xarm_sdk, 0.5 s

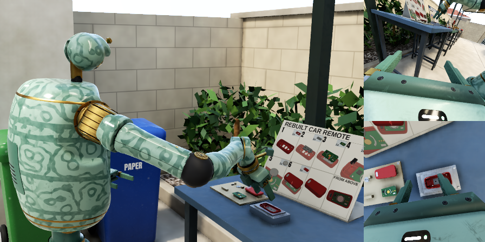R 610 -336 952, 54 -1 -84, -2 -100 0, 66. L 334 304 833, 51 -86 -7, -86 -51 -1, 110. Base. Camera -300 -1354 1476, 48 85 -20, 87 -49 1
right.set_servo_cartesian([610.3, -335.9, 951.9, -179.8, -32.7, -1.1])
right.set_gripper_position(510)
left.set_servo_cartesian([334.1, 303.6, 833.3, -172.3, -86.0, -67.0])
left.set_gripper_position(850)
base.move(0.0, 0.0, 0.0)

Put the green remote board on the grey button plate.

right.set_servo_cartesian([606.1, -222.3, 945.0, -179.9, -46.2, -0.7])
left.set_servo_cartesian([334.2, 303.6, 833.2, -172.3, -86.0, -67.0])
